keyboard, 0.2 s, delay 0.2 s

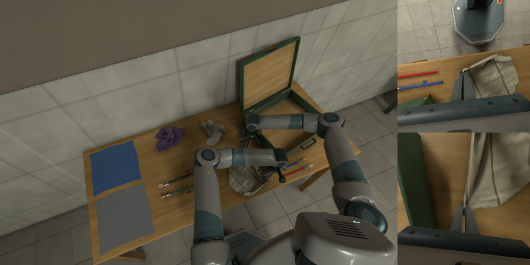R 245 1153 632, 0 100 0, -93 0 -36, 8. L 324 1123 412, 0 100 0, -93 0 -36, 3. Base. Camera 1168, -3 84 54, 100 4 0

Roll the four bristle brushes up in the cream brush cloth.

R> x2
